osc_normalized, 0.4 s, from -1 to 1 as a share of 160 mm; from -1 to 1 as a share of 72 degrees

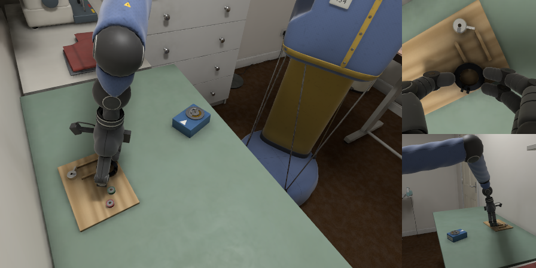R 921 -422 824, 12 -14 -98, -85 -52 -3, 46, tips 0 -35 160, 15 33 160, -15 33 160. Camera 1200 -42 1433, -64 -27 -72, -48 87 10

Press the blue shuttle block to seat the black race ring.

[-0.163, 0.046, 0.261, 0.022, -0.010, -0.126, 0.60, 0.000, 0.015, -0.005, 0.000, -0.012, -0.003, 0.000, -0.009, -0.002]
